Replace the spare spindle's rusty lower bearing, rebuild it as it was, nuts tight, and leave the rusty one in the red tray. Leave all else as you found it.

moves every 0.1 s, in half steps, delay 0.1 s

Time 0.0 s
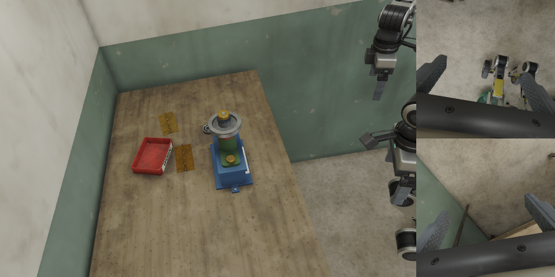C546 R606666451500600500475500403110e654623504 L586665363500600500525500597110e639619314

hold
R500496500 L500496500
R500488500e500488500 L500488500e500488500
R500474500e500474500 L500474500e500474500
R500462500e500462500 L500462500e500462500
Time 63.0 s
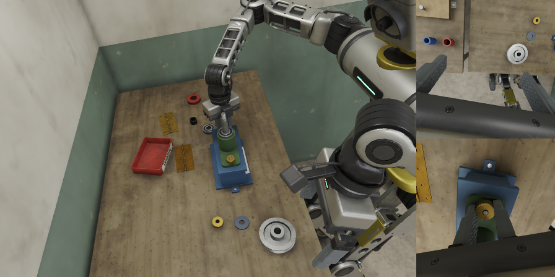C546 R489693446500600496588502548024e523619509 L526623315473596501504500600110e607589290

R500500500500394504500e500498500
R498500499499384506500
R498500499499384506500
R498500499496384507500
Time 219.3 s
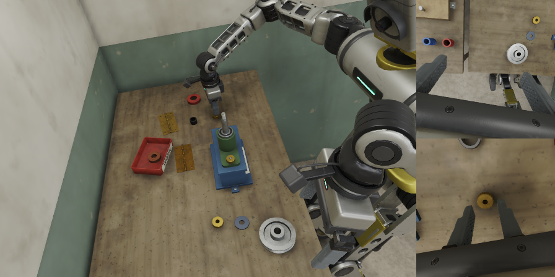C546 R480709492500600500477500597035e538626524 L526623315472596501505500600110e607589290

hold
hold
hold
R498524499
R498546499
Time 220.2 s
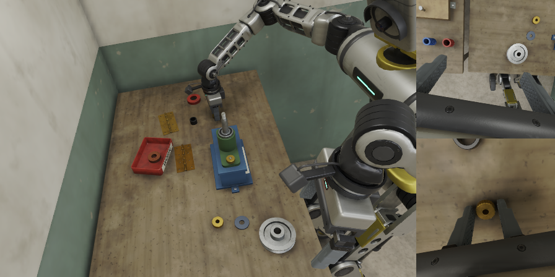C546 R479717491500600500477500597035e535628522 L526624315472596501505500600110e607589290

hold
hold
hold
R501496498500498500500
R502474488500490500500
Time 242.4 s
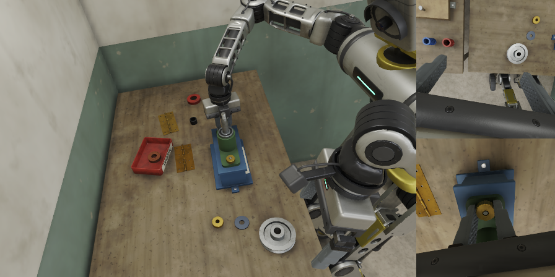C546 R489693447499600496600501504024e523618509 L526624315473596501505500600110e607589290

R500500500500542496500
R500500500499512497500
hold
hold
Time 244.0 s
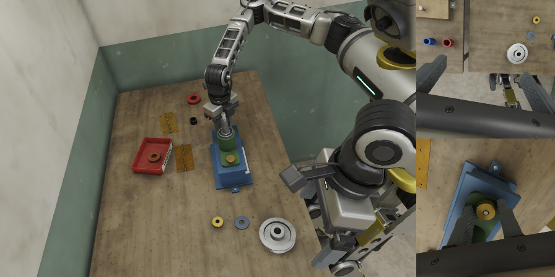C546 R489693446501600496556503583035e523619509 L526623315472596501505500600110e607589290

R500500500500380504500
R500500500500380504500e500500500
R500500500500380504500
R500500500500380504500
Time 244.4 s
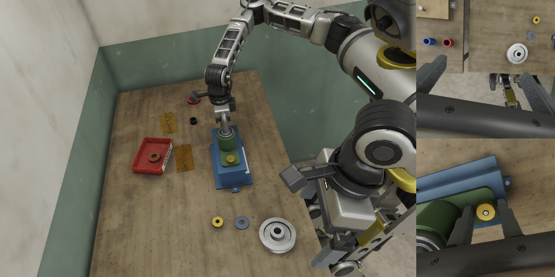C546 R489693447500600497472503596035e523619509 L526624315473596501505500600110e607589290

R500500500498380504500e503500504
R501500498498378504500
R500498500500400504500
R500500500501442503500
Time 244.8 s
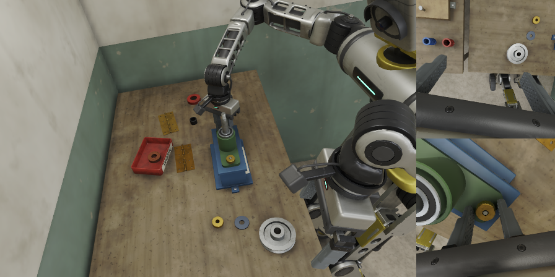C546 R489693446501600496409502541035e523620509 L526624315472596501505500600110e607589290

R500500500499474502465
hold
R500500500
hold
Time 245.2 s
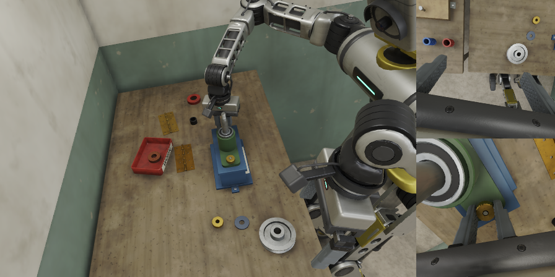C546 R489693446500600497403501523024e523620509 L526624315472596501505500600110e607589290

R500500500501524498500
R500500500499566497500e499494497
R500500500500596496500
R500500500500606496500
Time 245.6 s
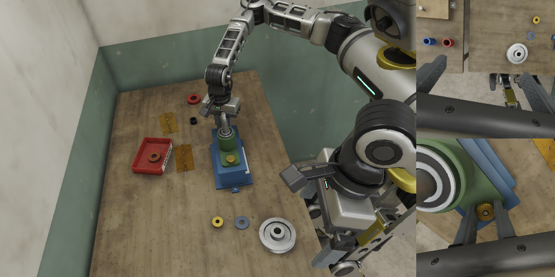C546 R489693446499600497415501552024e523619509 L526624315472596501505500600110e607589290

R500500500499608493500
R502500501499608493500e500494500
R500500500497608494500
R500500500500610491500
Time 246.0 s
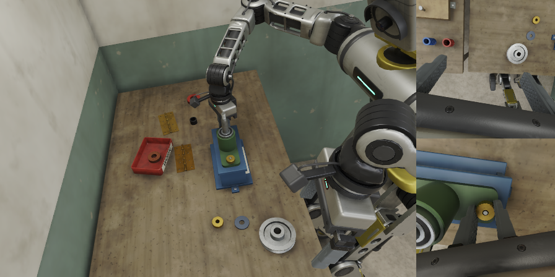C546 R489693447498600496466503594024e523619510 L526623316472596501505500600110e607589290

R500500500498608495500
R500500500498608495500
R500500500498608495500e499494497
R500500500501610494500
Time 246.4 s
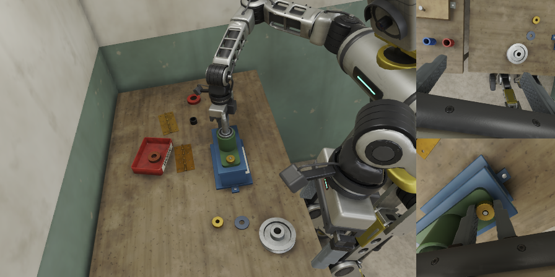C546 R489693447500600496551503586024e523619509 L526623315472596501505500600110e607589290

R500500500500608496500
R500500500500608496500
R500500500501608494500
R500500500501608494500e497496496
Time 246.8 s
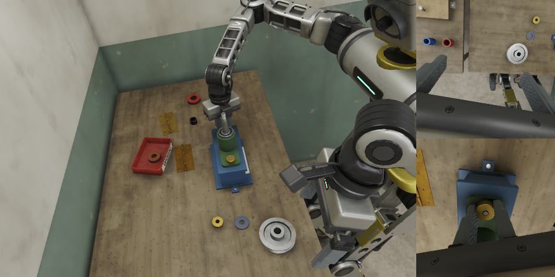C546 R489693447500600496594502533024e523618509 L526624315472596501505500600110e607589290

R500500500500584496500
R500500500499542497500
hold
hold
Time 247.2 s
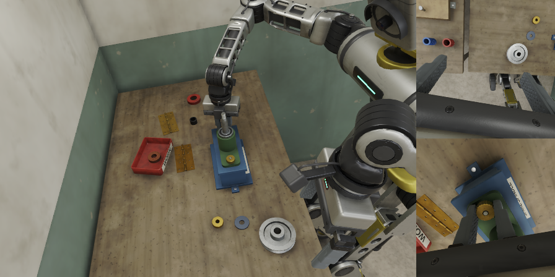C546 R489693447499600497597500477024e523618509 L526624315472596501505500600110e607589290

R500500500499502497511
hold
hold
hold
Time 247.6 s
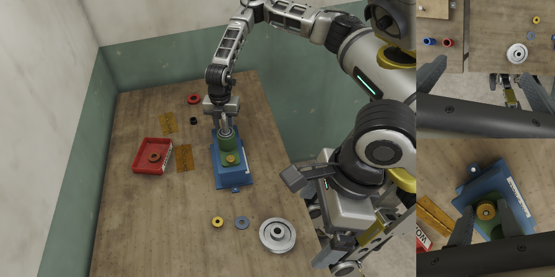C546 R489693447500600497597499476035e523618509 L526624315473596501505500600110e607589290

R501500498500494500500
R501500498500460500500
R500500500499424502500
R500500500500406504500e499496497
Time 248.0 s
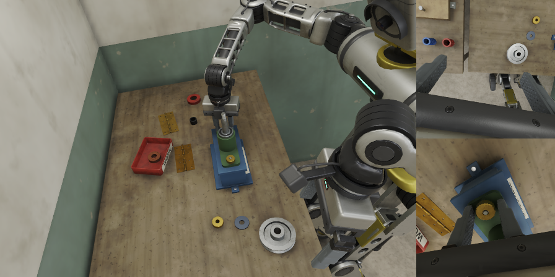C546 R489693446501600497600499495035e523619509 L526624315472596501505500600110e607589290

R500500500500408504500
R500500500499434502500
R499500502500466500465
R499500502500486500500
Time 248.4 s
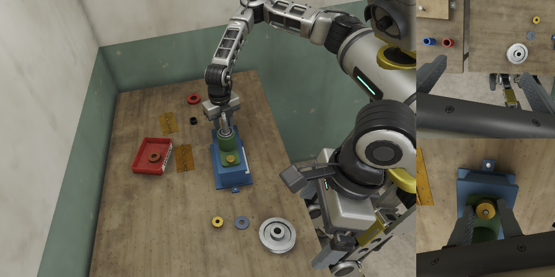C546 R489693446501600496587501549032e523618509 L526624315472596501505500600110e607589290

hold
hold
R500500500499506502500
R500500500500542500500
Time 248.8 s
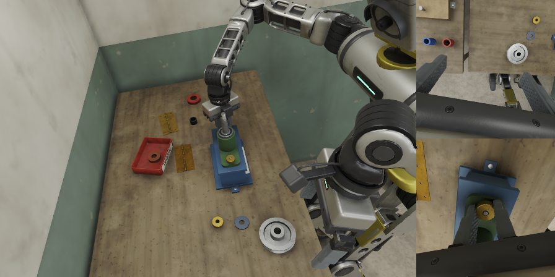C546 R489693447501600496586501552024e523618509 L526624315472596501505500600110e607589290

R500500500501574498500
R500500500501558498500
R500500500501526498500
hold
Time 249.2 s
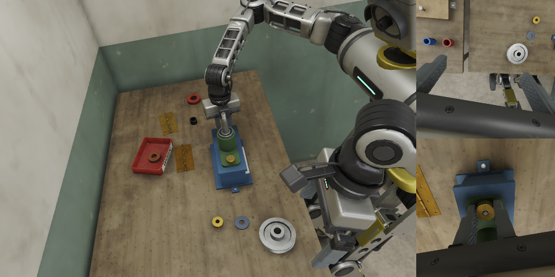C546 R489693446500600497598500520024e523619509 L526624315472596501505500600110e607589290

hold
R500500500498506499511
hold
hold
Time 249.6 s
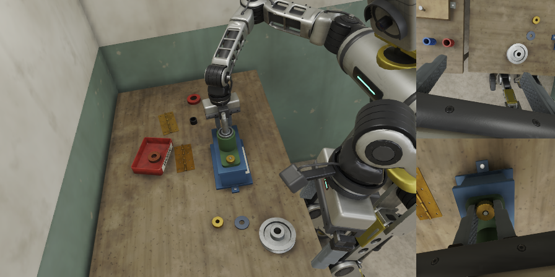C546 R489693447500600496598500518035e523619509 L526624315472596501505500600110e607589290

hold
R500496500
R497476505
R493456514502500501504
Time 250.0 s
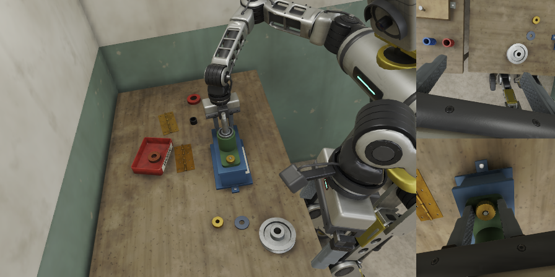C546 R489693447501600496599500517035e523619509 L526624315473596501505500600110e607589290

R482456543502502501500e524480524
R470468570500504500509
R462484590500504500500
R458496598503504499506
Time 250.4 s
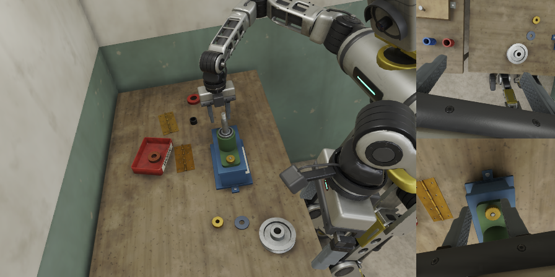C546 R484684457500600496599500515044e529616516 L526624315472596501505500600110e607589290

R456506601503506499500
R457514599502506501506
R460520599502506501500
R458524598502508501506
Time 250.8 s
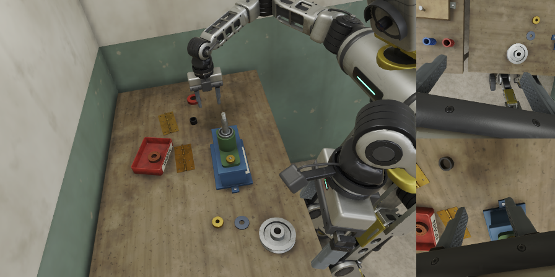C546 R476686476500600497599500512056e533619520 L526624315472596501505500600110e607589290

R458526598502508501500e501508503
R459530596503506499506e494504495
R460534594504506502500
R459540591504506502504
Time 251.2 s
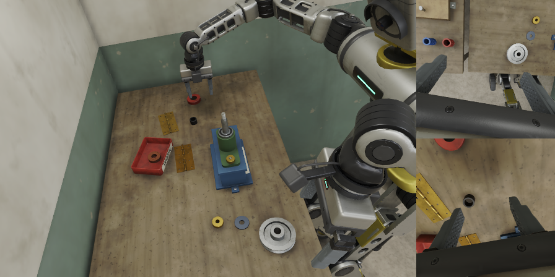C546 R466692499501600498600499506068e533622520 L526624315472596501505500600110e607590290

R460546590502504501500
R463552584502504501500
R472560567
R481560544
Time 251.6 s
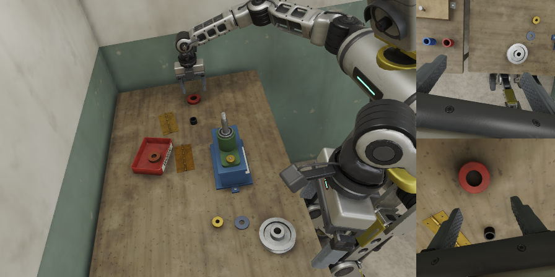C546 R458702518500600500600500503072e527628514 L526623315472596501505500600110e607589290

R489538521
R495514504
hold
hold
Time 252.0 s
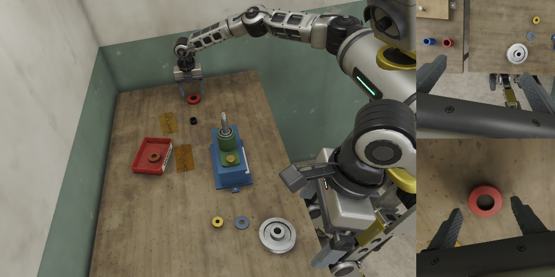C546 R456709521500600500600500503072e524632512 L526624315472596501505500600110e607589290

R500524500
R500544500
R499542497
R498524499
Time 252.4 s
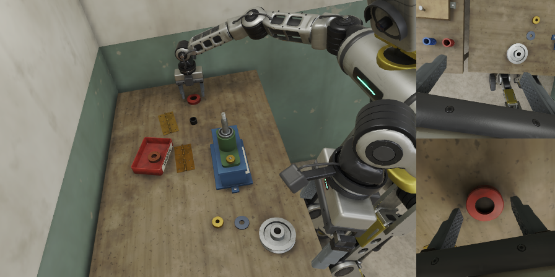C546 R456714521500600500600500503072e524634510 L526624315472596501505500600110e607589290

R500510500
R500504500
hold
hold
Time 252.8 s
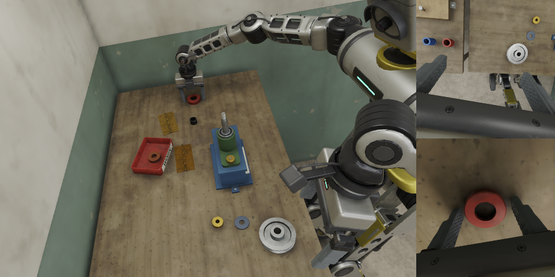C546 R456717521500600500600500503072e523636509 L526624315472596501505500600110e607589290

R500500500500500500460
R500500500500500500460
R500500500500500500460
R500500500500500500490
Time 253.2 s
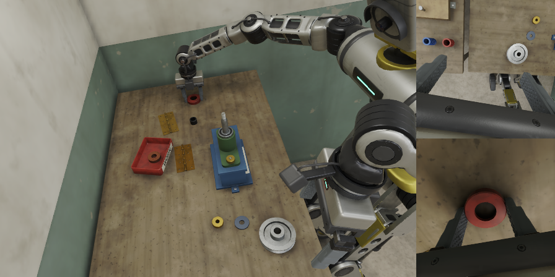C546 R456717521500600500600500503056e523636509 L526624315472596501505500600110e607589290

R501494498500500500490
R506470489500500500490
R510442476500498500500
R517422455500494500500
R523416435500490500500
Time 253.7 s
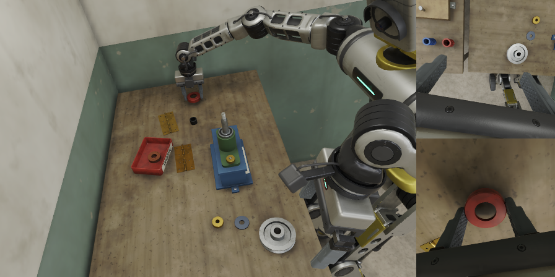C546 R458709518500600500600500504056e527629515 L526624315473596501505500600110e607589290

R528418425501488498500
R531424419499488497500
R530428417498486499500e517464511
R531430415498484499500
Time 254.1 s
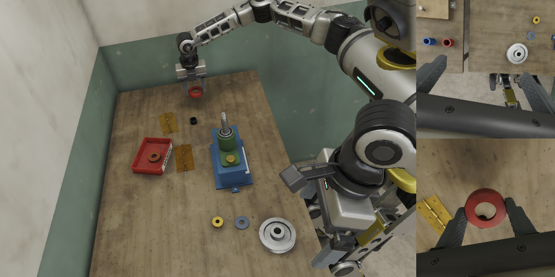C546 R464692502500600500599500512056e533621520 L526624315473596501505500600110e607590290

R533430411499484497500
R533432411500484500500
R532436408500484500500
R532438408498484499500
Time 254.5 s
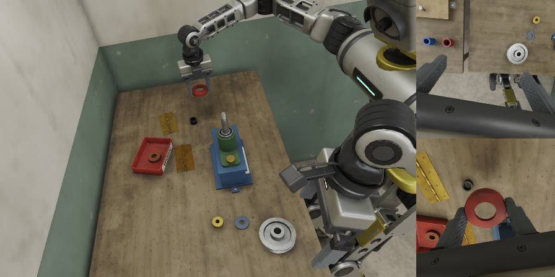C546 R470679486499600500597500522056e533617520 L526624315473596501505500600110e607590290

R533440407499484497500
R535440408500484500500
R536442406500486500500
R534444405498486499500e475462462
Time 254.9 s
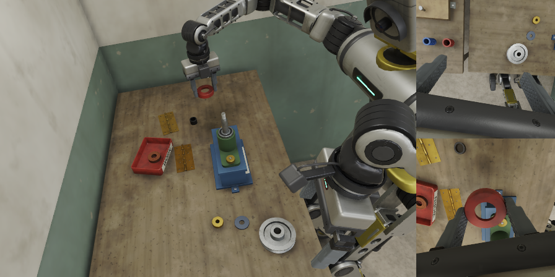C546 R478665464499600500594500535056e529610514 L526624315473596501505500600110e607590290

R535450403499488497500e472460454
R536454401500488500500e472462449
R538462402500490500500e472468445
R535472408e473472443
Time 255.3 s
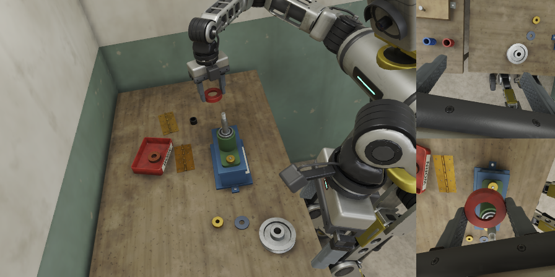C546 R486655443500600501590500543056e523602503 L526624315473596501505500600110e607589290

R526500428498498499500e479486455
R515522454
R508520481
hold
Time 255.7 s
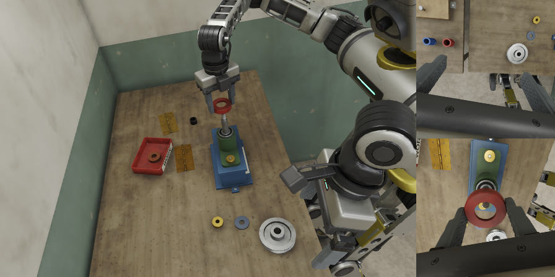C546 R491655430500600500589500545056e520600496 L526624315473596501505500600110e607589290

R500500500
hold
hold
hold
R500504500
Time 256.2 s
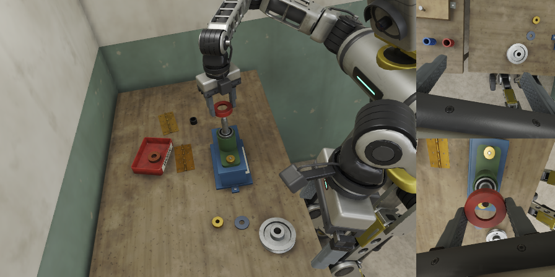C546 R491656429500600500589500545056e520600496 L526624315473596501505500600110e607589290

R500512500
R500528500
R500542500
R501554498
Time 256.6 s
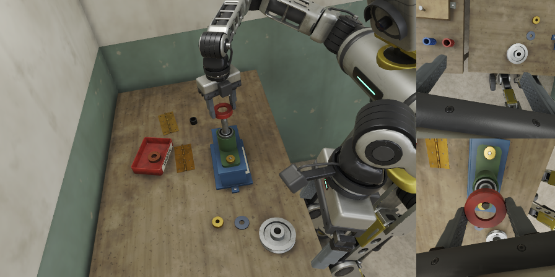C546 R491660429500600500589500545056e519603496 L526624315472596501505500600110e607589290

R500562500
R500564500
R500560500
R501546498
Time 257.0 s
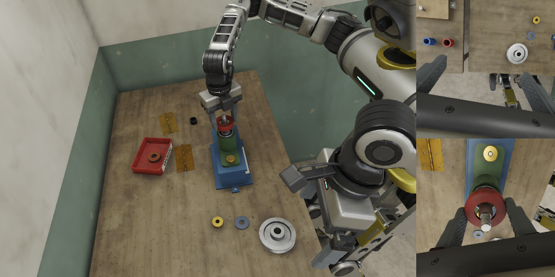C546 R491673429500600500589500545056e517608496 L526624315473596501505500600110e607589290

R500534500
R500518500
hold
hold
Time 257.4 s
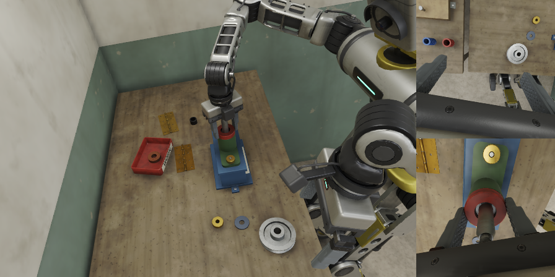C546 R491679429500600500589500545057e516610496 L526623315472596501505500600110e607589290

R500502500500500500516
hold
hold
hold
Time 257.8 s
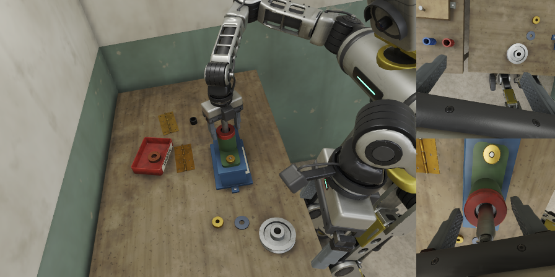C546 R491679429500600500589500545073e516610496 L526624315473596501505500600110e607589290

R499496502
R495480509
R489466521500502500495
R473472547500504500500
R457488573500506500492
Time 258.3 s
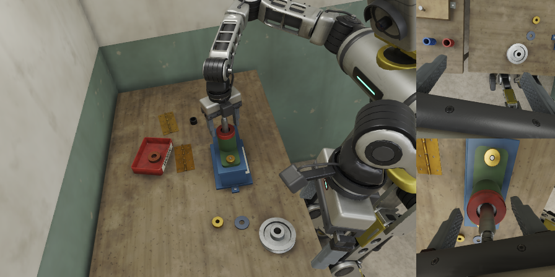C546 R489674432500600500590500544067e518609499 L526624315472596501505500600110e607589290

R450508587500508500500e526510545
R449524588500508500494e522514539
R449532588500510500500
R450540587502510501495
